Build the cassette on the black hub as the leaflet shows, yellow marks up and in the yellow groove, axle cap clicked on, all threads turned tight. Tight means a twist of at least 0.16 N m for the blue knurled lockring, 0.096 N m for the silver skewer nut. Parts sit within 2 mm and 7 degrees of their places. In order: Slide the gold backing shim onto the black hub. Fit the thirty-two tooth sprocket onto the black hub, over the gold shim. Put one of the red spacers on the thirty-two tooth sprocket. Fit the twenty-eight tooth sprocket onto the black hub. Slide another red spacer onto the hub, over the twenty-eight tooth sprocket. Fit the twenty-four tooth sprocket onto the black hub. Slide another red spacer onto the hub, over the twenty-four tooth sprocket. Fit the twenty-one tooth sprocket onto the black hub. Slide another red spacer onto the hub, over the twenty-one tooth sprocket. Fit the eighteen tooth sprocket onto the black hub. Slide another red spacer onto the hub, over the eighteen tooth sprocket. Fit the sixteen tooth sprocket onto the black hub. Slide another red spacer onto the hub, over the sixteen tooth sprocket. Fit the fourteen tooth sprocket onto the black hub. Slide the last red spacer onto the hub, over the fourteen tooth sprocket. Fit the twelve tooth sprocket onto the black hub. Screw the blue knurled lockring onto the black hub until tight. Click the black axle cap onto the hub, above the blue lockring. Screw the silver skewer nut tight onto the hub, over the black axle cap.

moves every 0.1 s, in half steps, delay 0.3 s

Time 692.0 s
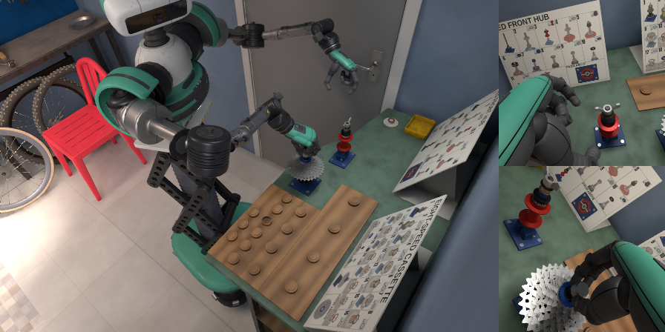C548 R527708448503600500599497485013t511533623i524559625m505564625r490543556l478542551e465631380 L562683495480591462412501547040t515491617i515415618m506457575r491460566l479461560e488666576

R499500492500542502500t493517492m501487494
Rt492509496i498491496m500489495
Rt492508497i499491497m500490496
Rt492506498
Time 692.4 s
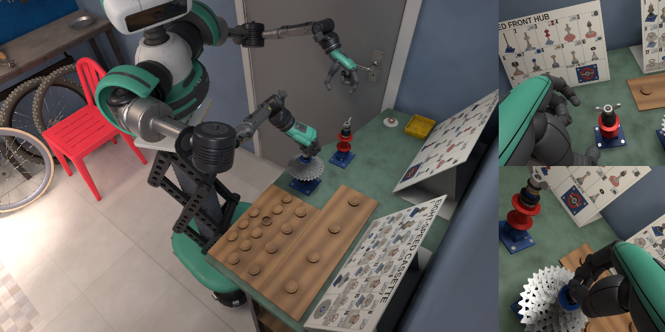C548 R528708448503600499596497473000t527549618i523555623m505561625r490543556l478542551e467631384 L562683495480590462412500547040t515491617i515415618m506457575r491460566l479461560e488665576

R490502496t495505498i499491497m500491496
R492502497t494497501i499495498m500496498r500499502l500499501
R494500499t491483505i500504500m500505500r500498506l500499503
R494500499t490473507i501511501m500511501r500497507l501497506
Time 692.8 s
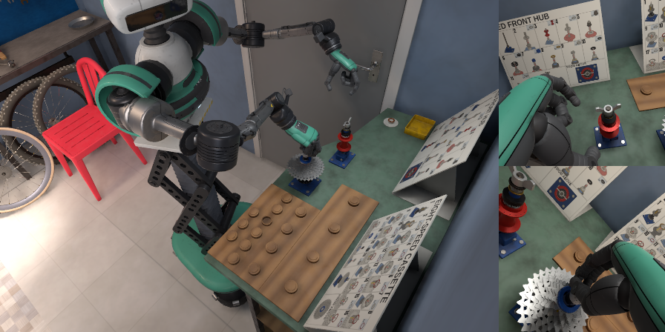C548 R529708448503600499592497461000t527552618i523558625m506558624r490543556l478542551e468632385 L563684495480590462412500547040t515491617i515415618m506457575r491460566l479461560e488665576

Rt489472507i501511501m500512502r500499507l501498507
Rt487471506m500508501
Rt486474504r500500502
R494504497t492489500r500500502
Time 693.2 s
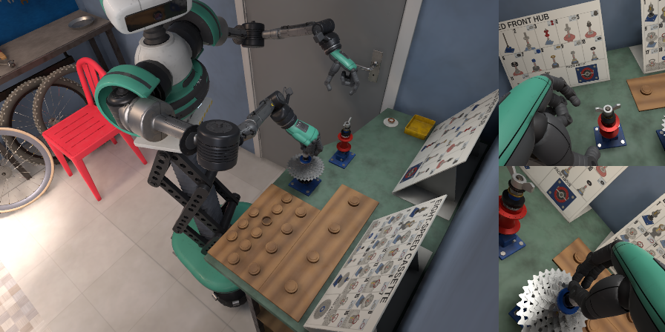C548 R529707448503600499592497460006t525544619i524565625m506565625r490540562l479539555e469632386 L563683494480591462412500547040t515491617i515415618m506457575r491460566l479461560e488665576

R494502499t500502500m500499500
R496502499t503507499m500499500
Rt503507500
hold
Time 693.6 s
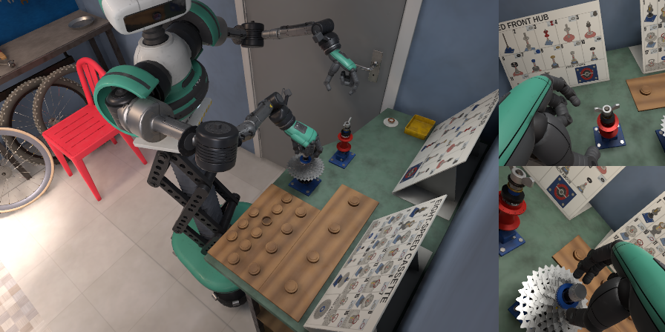C548 R528708447502600499592497461039t511516625i524570626m506571625r490540566l479539559e468632385 L562683494480591462412500547040t515491617i515415618m506457575r491460566l479461560e488665576

hold
hold
hold
R500500502t500506500i500493500m500495500
R499500504t500511500i500488500m500489500
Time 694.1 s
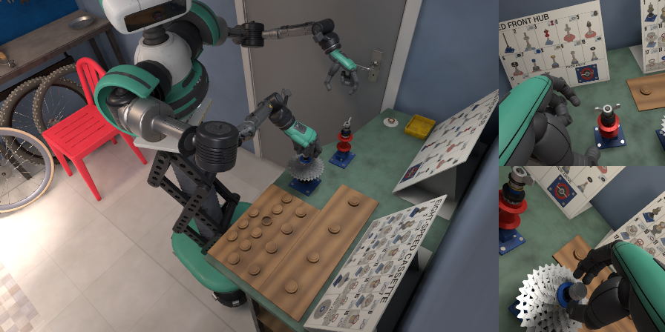C548 R527708447502600499592497461031t515524625i524570626m506570625r490540566l479539559e468632385 L562683494480591462412500547040t515491617i515415618m506457575r491460566l479461560e488665576

Rt501505499i500497499m500498499
Rt502515496i499493498m500494498r500500498l500501499
Rt503526490i498490496m500489495r500500497l501500497
R500498500t504532486i498485494m499484493
R500498500500502500500t503526489i498489495m499487494r500500497l501501497
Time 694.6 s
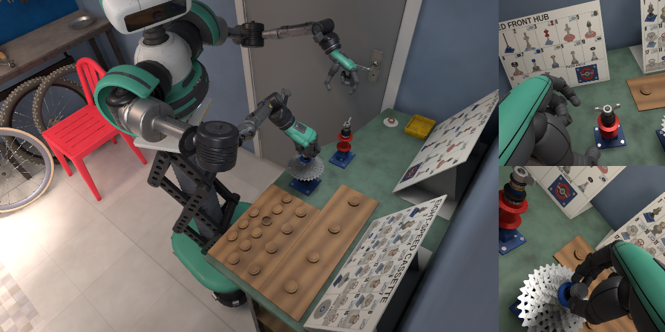C548 R527708448502600499592497461018t514530625i524562626m506564626r490540566l479539559e468632385 L562683494480591462412500547040t515491617i515415618m506457575r491460566l479461560e488665576

R500498500500514500500t502521492i498491497m499488495r500500497l501500497
R502496500500524500500l500500498e511500516
R500496498500520500500t502522492i498490497r500500497l500500498
R500498498t504526490i498489496m500486494l500500498
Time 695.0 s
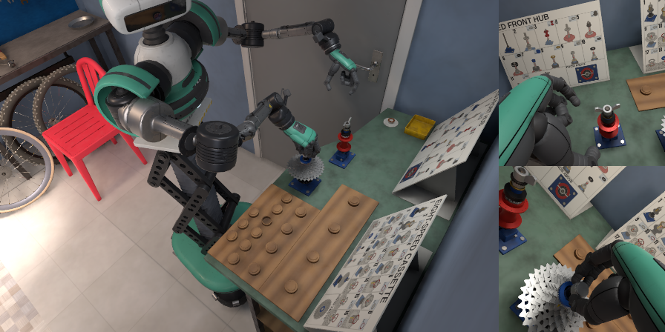C548 R527708448502600499592498460013t515533624i524560624m506563624r490540563l479539556e468632385 L562683494480591462412500547040t515491617i515415618m506457575r491460566l479461560e488665576

Rt505529487i498488495m500484493r500501497l500501498
Rt506531486i498488495
R500498498500502500500r500501498l500501499
R500498498500514500500t506530487r500501498l500501499
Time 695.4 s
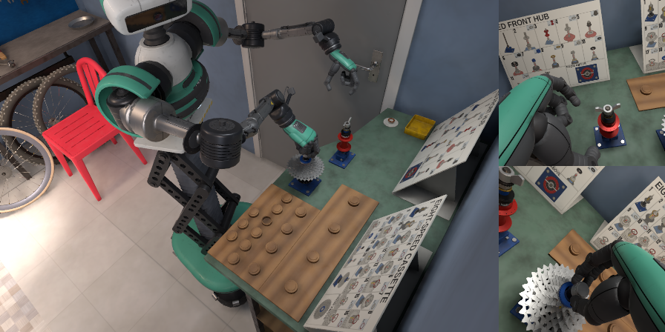C548 R527708448502600499587498450014t513533624i524559624m505564625r490540560l479539554e470633388 L562684494480591462412500547040t515491617i515415618m506457575r491460566l479461560e488666576

R500498498500524500500
R500498498500520500500
Rr499502499l500501499
hold
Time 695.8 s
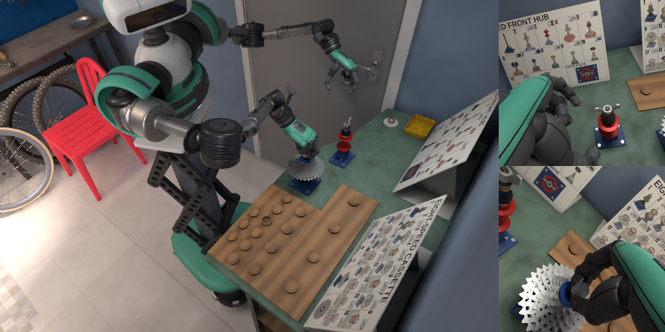C548 R527708448502600499585498447013t513533624i524559624m506564625r490541557l479541552e471633389 L562683494480591462412500547040t515491617i515415618m506457575r491460566l479461560e488666576

hold
R500498498500514500500t509530487i497489496m499483492
R500498498500524500500
R498498498500520500500
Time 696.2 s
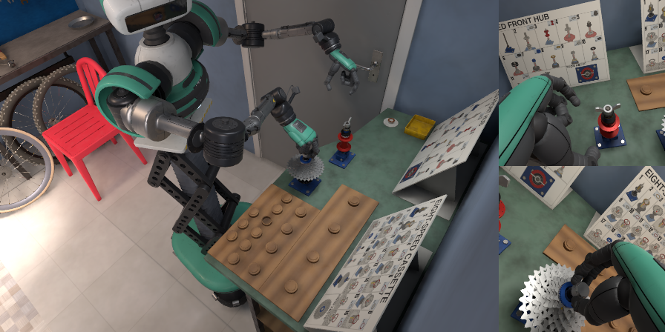C548 R527708448502600498580498440013t511533623i524558624m507564625r490543556l478542551e472634390 L562683494480591462412500547040t515491617i515415618m506457575r491460566l479461560e488666576

R498498498
Rt512529487
hold
R498498498500504500500
